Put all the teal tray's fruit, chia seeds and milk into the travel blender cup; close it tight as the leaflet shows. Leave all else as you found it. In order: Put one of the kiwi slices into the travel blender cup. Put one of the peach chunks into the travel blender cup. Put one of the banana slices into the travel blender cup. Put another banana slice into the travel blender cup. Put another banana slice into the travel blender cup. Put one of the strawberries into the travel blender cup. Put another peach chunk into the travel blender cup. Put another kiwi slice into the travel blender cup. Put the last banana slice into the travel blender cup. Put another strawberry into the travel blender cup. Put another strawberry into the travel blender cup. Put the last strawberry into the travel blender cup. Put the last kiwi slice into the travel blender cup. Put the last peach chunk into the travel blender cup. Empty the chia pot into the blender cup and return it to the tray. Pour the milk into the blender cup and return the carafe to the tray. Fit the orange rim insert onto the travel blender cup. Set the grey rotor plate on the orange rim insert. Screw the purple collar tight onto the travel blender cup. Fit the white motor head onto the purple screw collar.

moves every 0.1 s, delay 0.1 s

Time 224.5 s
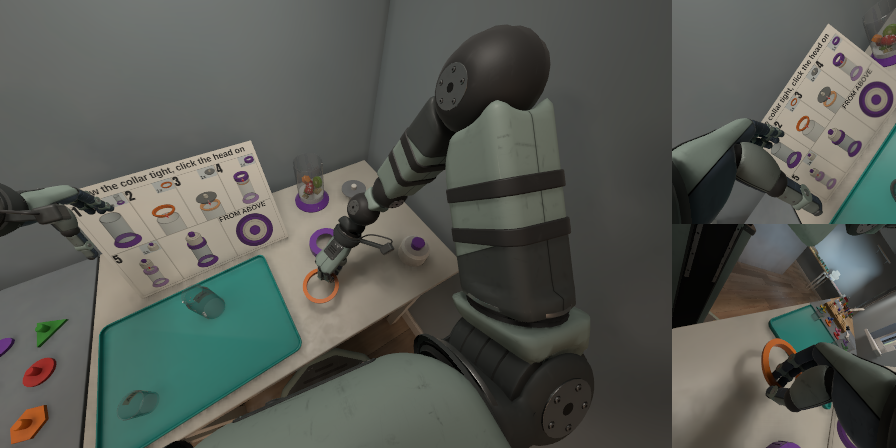C554 R498634308500600500421500439006t513529604i520547605m506547606r491536547e538525308 L399579302500600500535500406081t513510603i518411604m503411605r489410602e390530215 E480554

R492465538500517500500
R491468542500516500500
R491471544500515500500
R491473544500514500500
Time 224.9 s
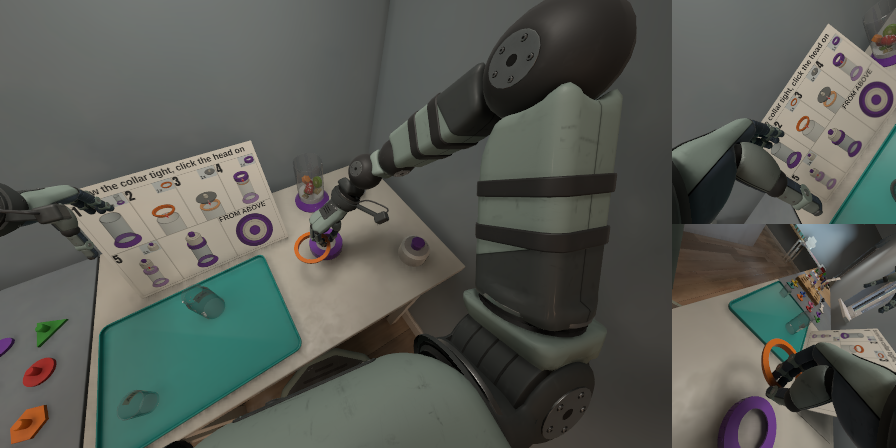C554 R494619326500600500408500461006t513529604i520547605m506547606r491536547e546520303 L399579302500600500535500406081t513510603i518411604m503411605r489410602e390530215 E480554

R491474545500515500500
R492476545500515500500
R493476547500517500500
R495478547501518500500
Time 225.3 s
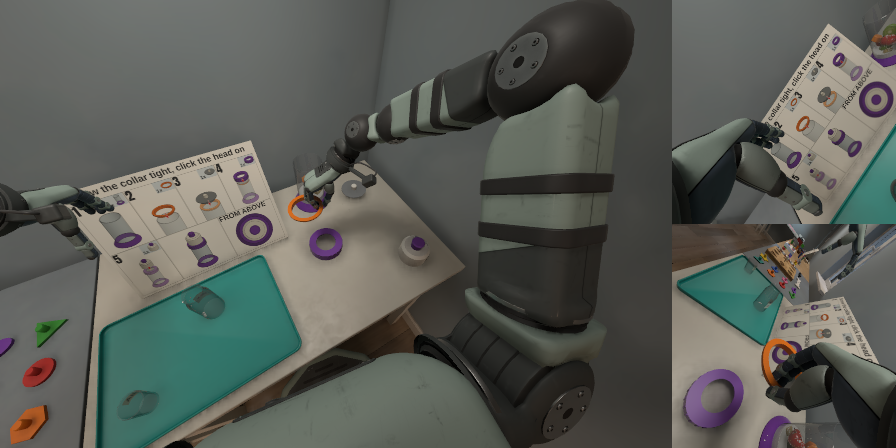C554 R490608346500600500401500483006t513529604i520547605m506547606r491536547e548521305 L399579302500600500535500406081t513510603i518411604m503411605r489410602e390530215 E480554

R496481545501518500500
R498484545500518500500
R500487546500517500500
R501494543501517500500
